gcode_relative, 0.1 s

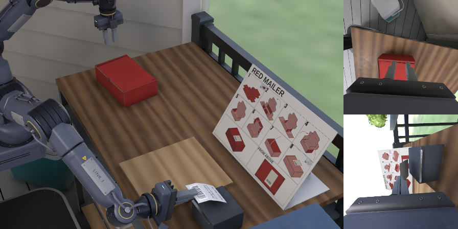R 434 -737 1000, 98 0 -18, -18 0 -98, 0. L 552 158 1015, 0 0 -100, 99 12 0, 26. Base. Camera -73 -1542 2043, 37 69 -62, 88 -47 1

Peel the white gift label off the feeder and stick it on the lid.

T1 G91 G1 X5.3 Y22.5 Z1.6 A0.0 B0.0 C0.2 S0.0
